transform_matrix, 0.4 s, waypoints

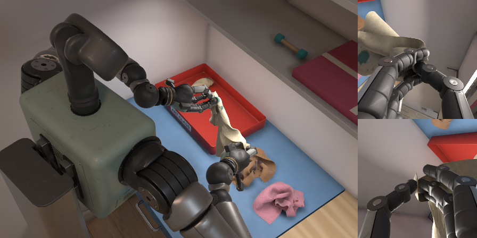R 498 -178 290, 87 20 -45, -44 72 -54, 0, tips 0 -9 144, 23 18 147, 0 8 148, -23 18 147. L 503 -7 411, 84 -39 -37, 34 -16 93, 0, tips 0 4 145, 23 7 143, 0 -13 148, -23 6 143. Base. Camera -284 -606 1349, 50 47 -73, 69 -73 1
right matrix: -0.216 -0.438 0.873 0.498 -0.666 0.719 0.196 -0.178 -0.714 -0.539 -0.447 0.290; gripper: 0.000; thumb: 0.000 -0.009 0.144; index: 0.023 0.018 0.147; middle: 0.000 0.008 0.148; ring: -0.023 0.018 0.147
left matrix: 0.418 0.338 0.843 0.503 0.908 -0.161 -0.386 -0.007 0.005 0.927 -0.374 0.411; gripper: 0.000; thumb: 0.000 0.004 0.145; index: 0.023 0.007 0.143; middle: 0.000 -0.013 0.148; ring: -0.023 0.006 0.143
base: 0.000 0.000 0.000

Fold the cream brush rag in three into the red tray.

right matrix: -0.222 -0.464 0.857 0.499 -0.725 0.666 0.172 -0.174 -0.651 -0.584 -0.485 0.302; thumb: 0.000 -0.008 0.145; index: 0.023 0.017 0.147; middle: 0.000 0.003 0.146
left matrix: 0.433 0.351 0.830 0.504 0.901 -0.171 -0.398 -0.002 0.002 0.920 -0.391 0.401; thumb: 0.000 -0.010 0.136; middle: 0.000 0.001 0.143; ring: -0.023 0.007 0.143
